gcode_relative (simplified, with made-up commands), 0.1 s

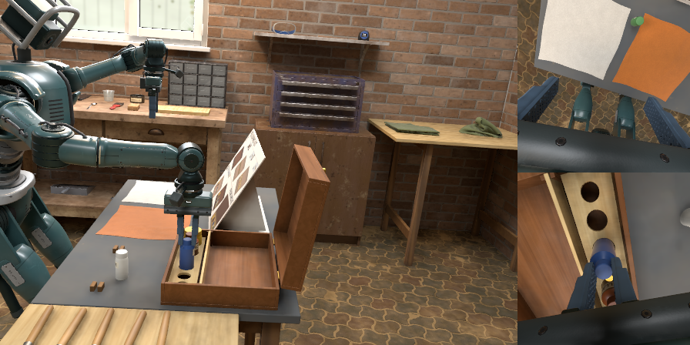R 531 -474 906, 0 -1 -100, -99 11 0, 21. L 406 92 1121, 0 0 -100, 0 -100 0, 110. Base. Camera 521 -1559 1404, 15 95 -28, 99 -14 7

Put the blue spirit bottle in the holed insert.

T1 G91 G1 X0.1 Y-0.1 Z-2.3 A0.0 B0.0 C0.0 S15.2
